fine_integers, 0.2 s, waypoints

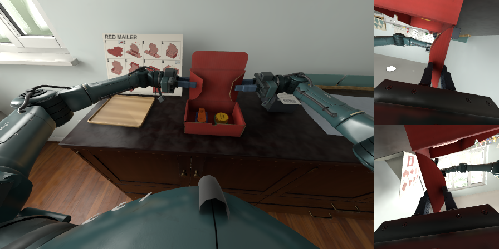R 584 -115 155, -7 100 -7, -100 -7 0, 29. L 577 56 155, 6 -100 -6, 100 6 1, 19. Base. Head 9 46. Camera 109 12 399, 69 10 -72, 15 -99 0
58432,-11470,15501,-13126,12205,12241,2922,57731,5630,15536,12127,12694,-11274,1917,0,0,0,1503,8007

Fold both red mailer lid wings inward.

58418,-11437,15490,-13122,12215,12244,1990,57568,5612,15535,12125,12691,-11271,1005,-10,-13,0,1531,7996
